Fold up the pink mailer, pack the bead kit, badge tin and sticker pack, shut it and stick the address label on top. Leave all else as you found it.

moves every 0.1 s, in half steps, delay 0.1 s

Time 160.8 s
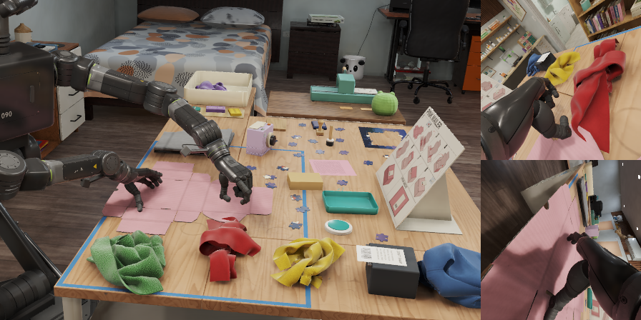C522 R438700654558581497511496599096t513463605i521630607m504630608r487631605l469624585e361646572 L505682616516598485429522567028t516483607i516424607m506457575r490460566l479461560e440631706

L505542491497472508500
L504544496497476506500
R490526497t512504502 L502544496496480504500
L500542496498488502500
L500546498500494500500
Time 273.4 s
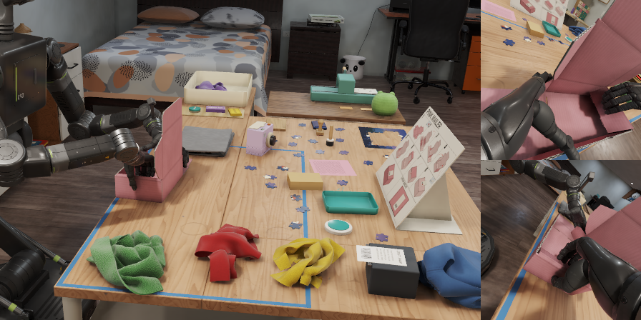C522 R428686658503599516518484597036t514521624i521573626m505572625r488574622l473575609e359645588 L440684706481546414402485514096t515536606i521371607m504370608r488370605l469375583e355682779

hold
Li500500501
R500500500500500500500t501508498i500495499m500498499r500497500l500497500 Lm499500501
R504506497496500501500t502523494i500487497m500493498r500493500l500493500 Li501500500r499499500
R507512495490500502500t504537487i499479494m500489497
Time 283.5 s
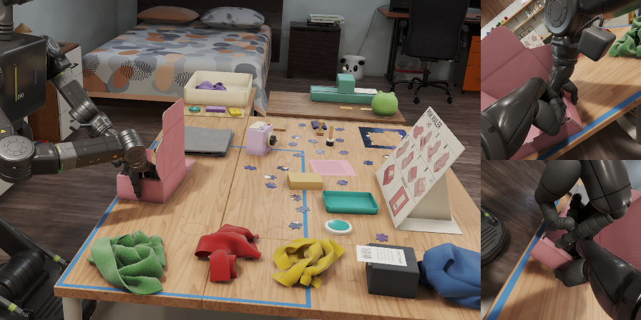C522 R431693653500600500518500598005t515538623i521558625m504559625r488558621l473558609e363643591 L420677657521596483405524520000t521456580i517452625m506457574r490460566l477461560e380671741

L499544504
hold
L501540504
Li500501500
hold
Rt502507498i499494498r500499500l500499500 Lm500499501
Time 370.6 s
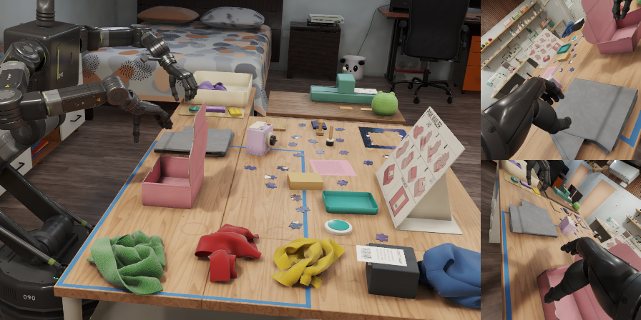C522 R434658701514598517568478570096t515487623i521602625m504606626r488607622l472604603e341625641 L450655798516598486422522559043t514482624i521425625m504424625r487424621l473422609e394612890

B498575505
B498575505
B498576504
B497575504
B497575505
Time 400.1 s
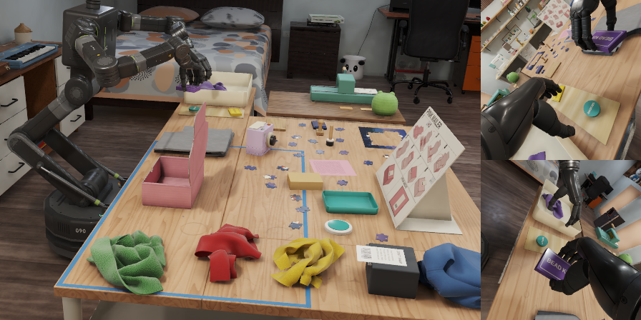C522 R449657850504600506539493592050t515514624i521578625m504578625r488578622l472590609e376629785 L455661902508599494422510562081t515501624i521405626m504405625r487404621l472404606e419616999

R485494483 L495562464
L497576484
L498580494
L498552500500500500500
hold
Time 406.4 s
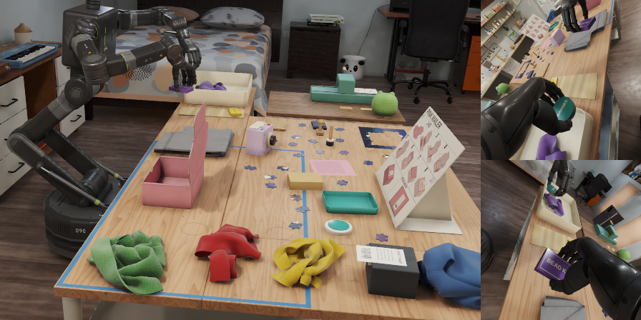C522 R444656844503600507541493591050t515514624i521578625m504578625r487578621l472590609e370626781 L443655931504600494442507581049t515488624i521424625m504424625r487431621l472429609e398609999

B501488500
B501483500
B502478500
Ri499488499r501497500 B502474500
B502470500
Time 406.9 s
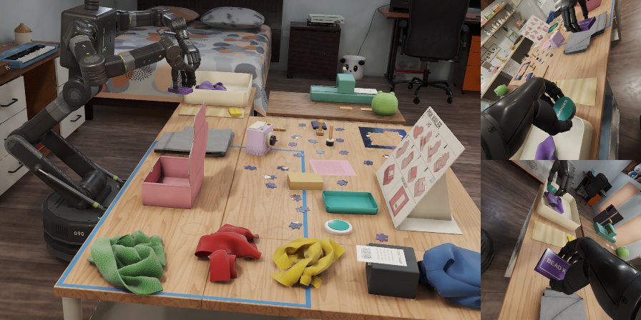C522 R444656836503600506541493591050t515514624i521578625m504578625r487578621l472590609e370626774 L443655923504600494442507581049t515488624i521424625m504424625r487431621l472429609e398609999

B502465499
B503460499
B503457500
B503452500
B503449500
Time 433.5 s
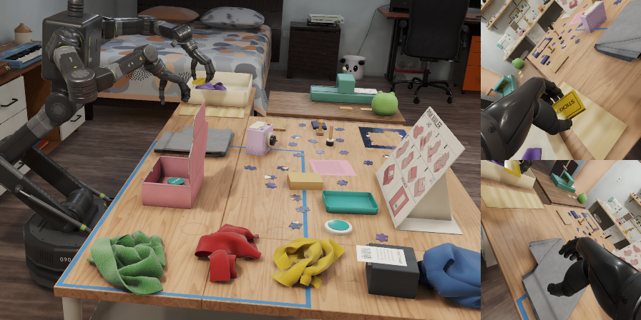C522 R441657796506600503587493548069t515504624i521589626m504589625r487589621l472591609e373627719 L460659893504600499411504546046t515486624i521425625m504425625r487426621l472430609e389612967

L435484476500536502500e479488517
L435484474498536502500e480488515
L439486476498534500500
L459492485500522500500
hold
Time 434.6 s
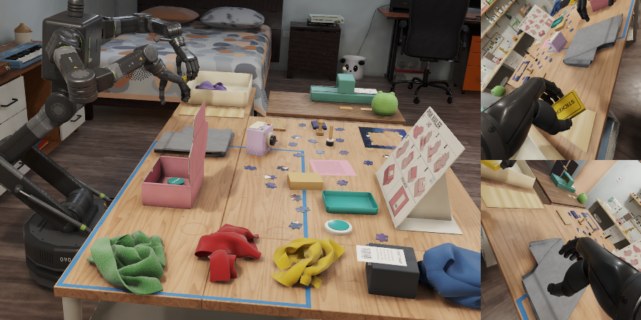C522 R441657796506600503587493548069t515504624i521589626m504589625r487589621l472591609e373627719 L444656887503600498431503572046t515486624i521425625m504425625r487426621l472430609e383610971

B501483499
B501476498
B501470498
B502464497
B502458497
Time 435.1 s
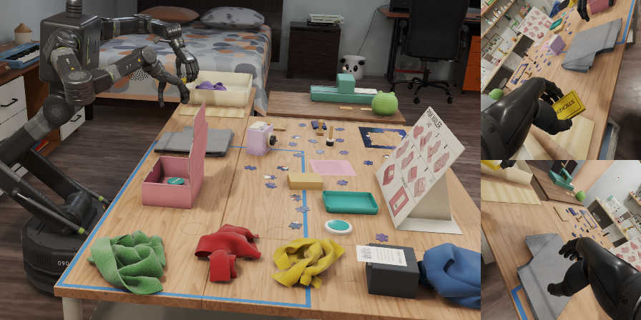C522 R441657786506600503588493548069t515504624i521589626m504589625r487589621l472591609e372627709 L444656877503600498431504572046t515486624i521425625m504425625r487426621l472430609e384610961

B502452497
B503448496
B503443496
B503439496
B503437496
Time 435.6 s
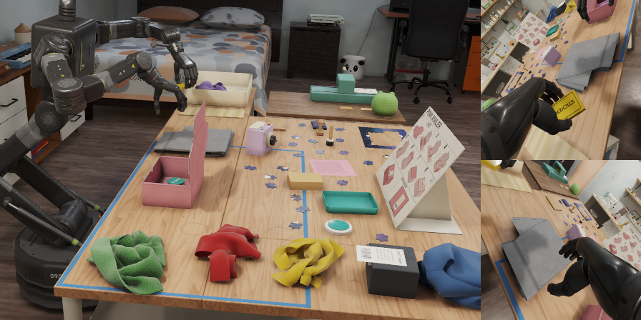C522 R441657758506600503588493546069t515504624i521589626m504589625r487589621l472591609e371627682 L445656850503600497432504573046t515486624i521425625m504425625r487426621l472430609e386610934

B503434495
B503430494
B503429495
B504428495
B504428495
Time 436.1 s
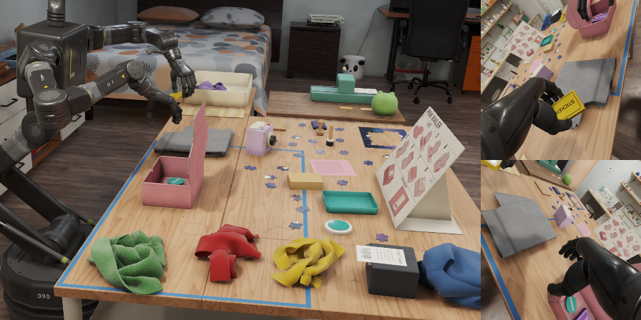C522 R440657721506600503589493545069t515504624i521589626m504589625r487589621l472591609e369627646 L446656812502600498433503574046t515486624i521425625m504425625r487426621l472430609e388610898

B504429494
B503429495
B503432495
B503435495
B503438495
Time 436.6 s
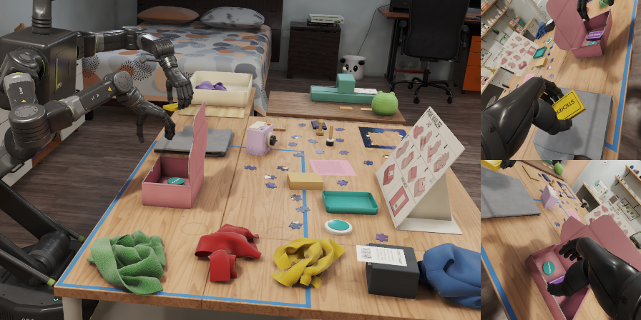C522 R438657680506600503590493543069t515504624i521589626m504589625r487589621l472591609e366627607 L446656771502600498435503576046t515486624i521425625m504425625r487426621l472430609e390610859

B503440496
B503445496
B503450497
B502455497
B502460497
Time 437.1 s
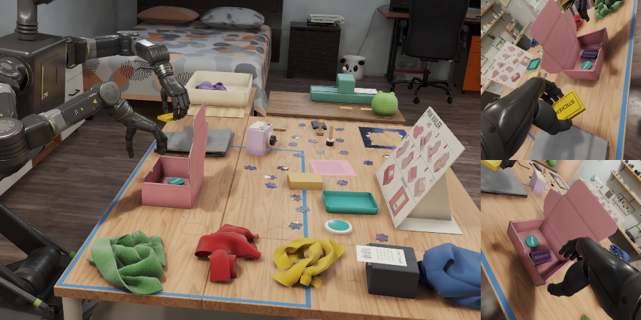C522 R436657648506600503591493542069t515504624i521589626m504589625r487589621l472591609e363627576 L445656739502600498436503577046t515486624i521425625m504425625r487426621l472430609e391610828

B501467497
B501473498
B501480499
B501486499
hold
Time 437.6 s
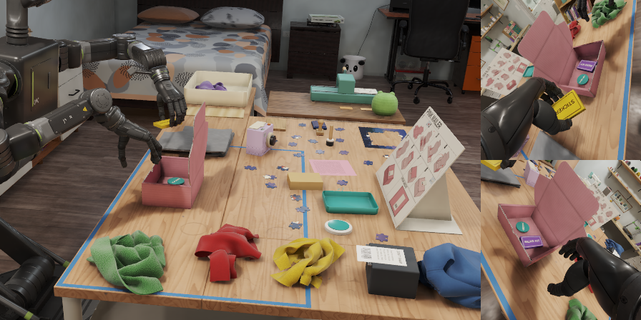C522 R435657631507600503591493541069t515504624i521589626m504589625r487589621l472591609e361627559 L444656721502600498437503577046t515486624i521425625m504425625r487426621l472430609e390610810

hold
hold
hold
hold
L503504455500514500500
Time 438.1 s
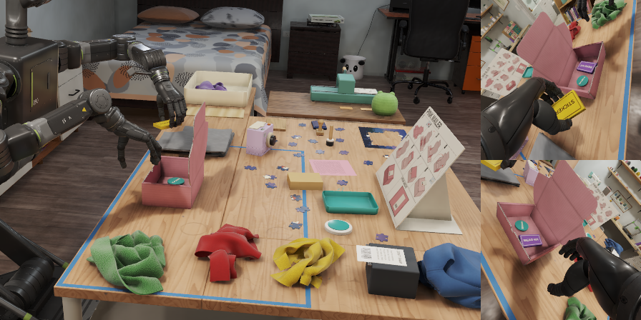C522 R435657630507600503591493541069t515504624i521589626m504589625r487589621l472591609e361627558 L445656720502600497437504577046t515486624i521425625m504425625r487426621l472430609e391610809

L508510413502530500500t498477496m501508498r501503500
L510514390502536502500
L512514390502536500500
L510514392502536500500e568508412
L508514396502536500500t501477496i500512498e560506409
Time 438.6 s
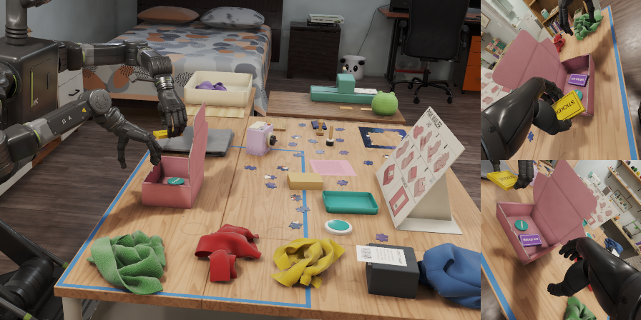C522 R435657629506600503591493541069t515504624i521589626m504589625r487589621l472591609e361627558 L447659700501600499456502590046t513486624i521425625m504425625r488425622l472430609e406613794

L508514396500536500500e554510405
L509518400500534500500
L512526410500530500500
R498496502 L513532422500526500500t502476496r500504499
L512546446500518498500
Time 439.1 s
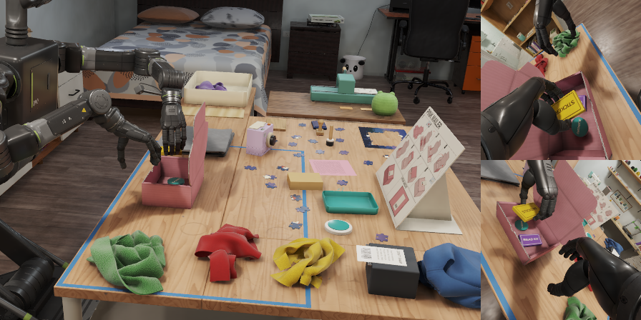C522 R435657629506600503591493541069t515504624i521589626m504589625r487589621l472591609e361627558 L450664673500600500486500599046t513486624i521425625m504425625r488425622l472430609e419616769

L513556468500510498500
L510562485500506498500
L509562495e498530480
L506558499e495526489
L504550502e495526491
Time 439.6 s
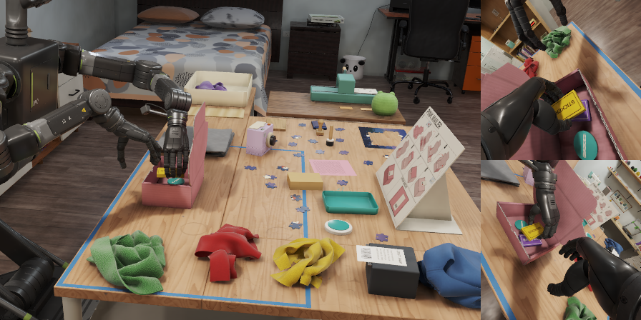C522 R435657629507600503591493541069t515504624i521589626m504589625r487589621l472591609e361627558 L454680664500600501497499600046t514486624i521425626m504425625r487425622l472430609e421625758

L500546502e495526493
L500538502t502476496m500508498e495522494
L500520502e498512496
hold
hold
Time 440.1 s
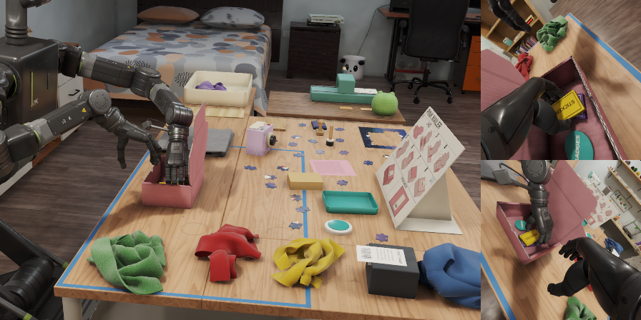C522 R435657629506600503591493541069t515504624i521589626m504589625r487589621l472591609e361627558 L455691664500600500496500600046t515486624i521425626m504425625r487426622l472430609e420631756

hold
L498498502
hold
hold
L498498502
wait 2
Lt501488499i500506499m500504499r500502500
Lt499500500i500501500m500501500r500501500
Lt500501500i500499500m500499500r500499500l500499500
Lt500501500i500498500m500498500r500498500l500498500
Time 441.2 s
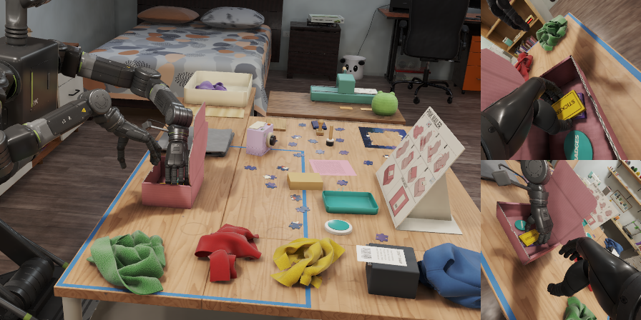C522 R435657629506600503591493541069t515504624i521589626m504589625r487589621l472591609e361627558 L454691664500600500496500600048t516487625i521425626m504425625r487426622l472430609e420631756

Lt500501500i500497500m500497500r500497500l500497500
L498498502t500502500i500497500m500497500r500496500l500496500
Lt500506500i500491500m500491500r500490500l500487500
Li500491500m500490500r500489500l500484500
Lt500504500
Lt500501500
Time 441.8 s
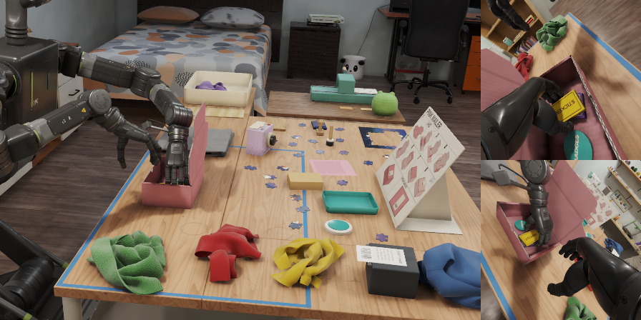C522 R435657629506600503591493541069t515504624i521589626m504589625r487589621l472591609e361627558 L454691664501600500496500600063t515494625i521415626m504416625r487416622l472416610e420631756

Ll500499500
hold
Lt500499500
Ll500499500
hold
L496478502
L494444503
L493416505498498500500
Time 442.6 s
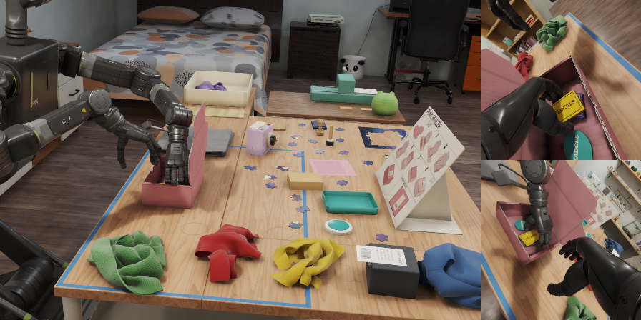C522 R435657629506600503591493541069t515504624i521589626m504589625r487589621l472591609e361627558 L454690664500600500497500600066t515494625i521413626m504412625r487412622l472411609e420630756

L489410507e506454519
L486418516498494502500e503456526
L487428524496488502500e498462536
L488444534492482503500
L489456546488476503500
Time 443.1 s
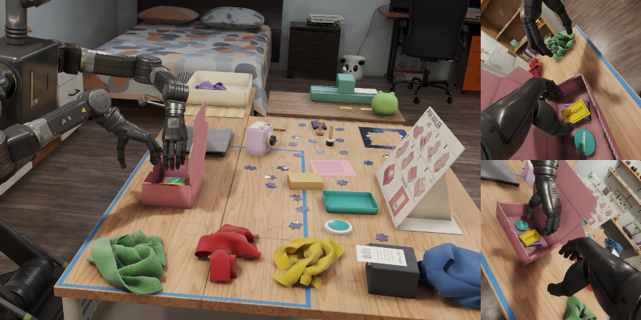C522 R434657629507600503591493541069t515504624i521589626m504589625r487589621l472591609e361627558 L452669667500600498492502600066t515494625i521413626m504412625r487412622l472411609e421620763

L490470555487472506500
L491482561487468506500
L491490563487466506500
L493490563485464506500
L493490563485466506500
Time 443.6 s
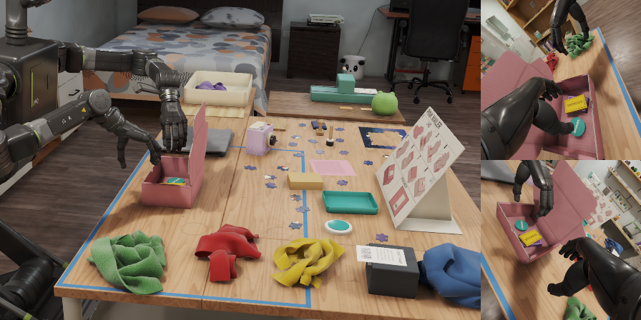C522 R435657629507600503591493541069t515504624i521589626m504589625r487589621l472591609e361627558 L449662681498599487466512593066t515494625i521413626m504412625r487412622l472411609e414618782

L493490563485466506500e453496568
L493490563487466506500
L491490563487464506500
L491492563487464506500
L491492563485466506500
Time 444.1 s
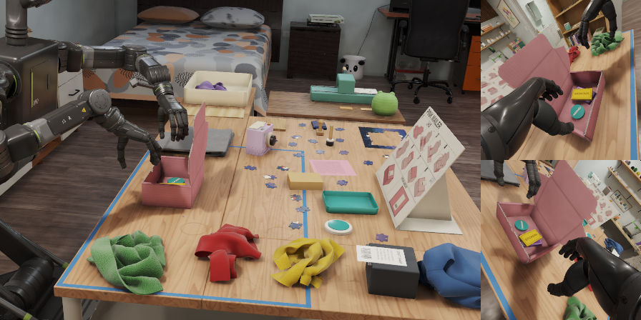C522 R435657629506600503591493541069t515504624i521589626m504589625r487589621l472591609e361627558 L448660696500596473437521575066t515494625i521413626m504412625r487412622l472411609e400618800

L493492549488474503500
L495496525494486503500
L498496504
L500498498
hold
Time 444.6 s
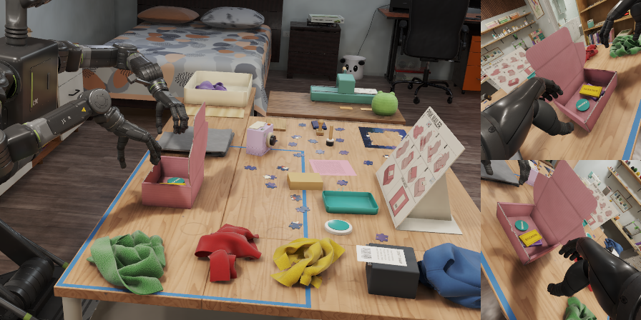C522 R434657629507600503591493541069t515504624i521589626m504589625r487589621l472591609e361627558 L447659706503594465424525560066t515494625i521413626m504412625r487412622l472411609e391619808

hold
R505504542512506503500t500504500i500499500m500497500r500497500l500497501 L510500513495494513500t500498500i500502500m500503500r500503500l500501500
R511512581527512503500t500506500i500497500m500495500r500495500l500495501 L523502524489486525500t500496500m500501500l500502500
R515518601533516504500t500506500m500495500r500495500 L531504529487482530500t500485500i499507500m500504500r500502500
R517518599533516504500t500505500i500497500m500495500r500495500l500497500 L531504529487482530500t500499500i500501500m500501500
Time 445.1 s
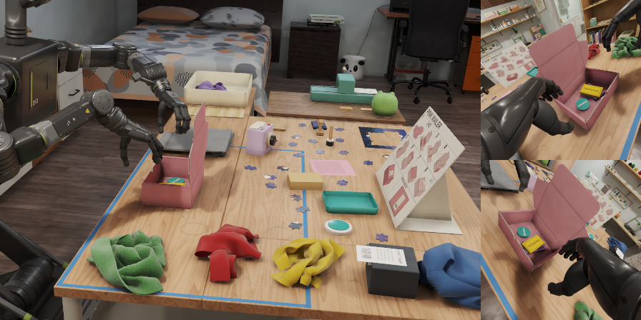C522 R436658638505599512593491536065t515507624i521588626m504586625r487587621l472588609e365631561 L449659708497592462419520555063t515493625i521414626m504414625r487414622l473414610e391618808

R515516599533516504500t500505500i500496500m500495500r500495500l500497499 L529502529487482532500
R513516599533516504500t500505500m500495500r500495500l500497500 L527502529485482532500l500501500
R513518599531514505500t500504500i500496500m500495500r500495500l500496500 L527502527485480532500i500499500l499496499
R517520597527512503500t500504500i500496500m500495500r500495500l500495500e537550564 L527504527487480530500
R521520596520510502500t499504501i500496500m500495500r500495500e538546570 L527504527487482530500l499494498
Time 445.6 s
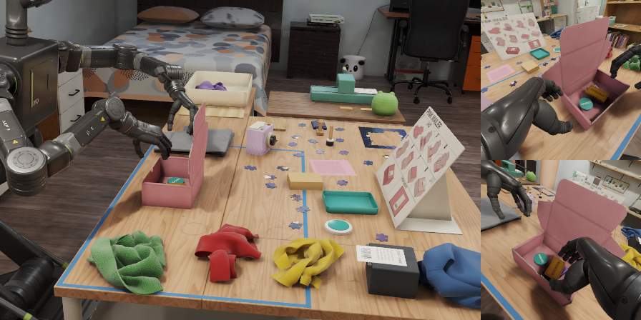C522 R440663665504592539597488520051t516514624i521582626m504579626r487579621l472583609e377645575 L456660715479583448408501539061t515491625i521415626m504415625r487415622l474418611e391619808

R525524596516508500500t499504500i500495500m500495500r500495500l500496500e539544578 L529506527487484530500l500500499
R526526590510506501500t500504500i500495500m500495500r500495500l500495500e535538577 L535506524489486527500
R523532582t500504500i500494500m500495500r500495500 L544504519491486523500l499497499
R522536568t500504500i500494500m500495500r500495500l500496500 L558504512494488517500
R516538555502500498500t500504500i500494500m500495500r500495500l500495500 L569508504495492513500e543508457
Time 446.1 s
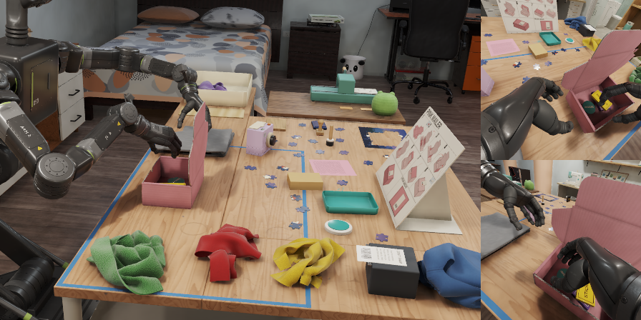C522 R447670690505587549598488512038t515520624i521575626m504571626r487572621l472575609e386656594 L465661721468570436406481527061t515491625i521415626m504415625r487415622l474419611e394621805

R510524531t500505500i500494500m500495500r500495500l500495500 L582508497e554508444
Rt500505500i500493500m500495500r500495500l500495500 L588506492500498502500e559510431
Rt500505500i500493500m500494500r500495500l500495500 L583508485e558510423
Rt500505500i500493500m500494500r500495500l500495500 L574508476e553506419
Rt500505500i500493500m500494500r500495500l500495500 L558510461e546504422
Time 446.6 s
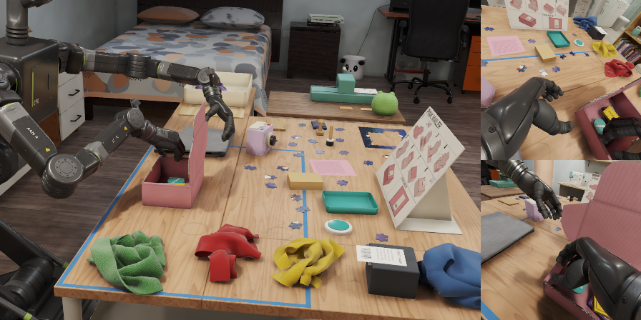C522 R449676697505586550598487512022t515527625i521565626m504563626r487564621l472568609e387659602 L486664721465566433406475524061t515491625i521415626m504415625r487415622l473417611e408624790

Rt500505500i500493500m500494500r500495500l500494500 L541508449
Rt500505500i500493500m500494500r500495500l500494500 L517506440
Rt500505500i500493500m500494500r500495500l500494500 L503504437
Rt500505500i500493500m500495500r500495500l500494500 L495502458
Rt500505500r500495500l501494500 L496498482
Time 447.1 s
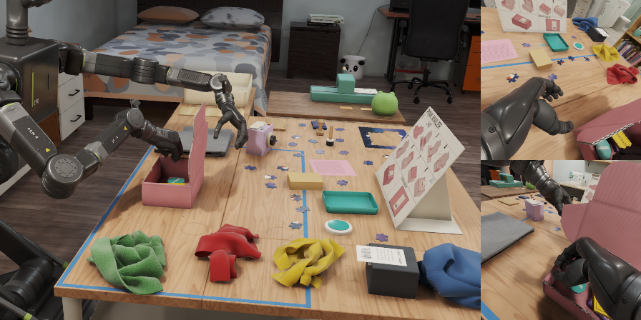C522 R449676697505586550598487512005t515534625i521555626m504554626r487556622l472559609e387659602 L496666708466566433406475524061t515491625i521415626m504415625r487415622l473417611e416625774

Rt500505500r500496500
Rt500506500
Rt500505498i500499499m500499499
Rt500507498i500498499m500498499
R500498496t500504498i500499499m500499499 L498496496
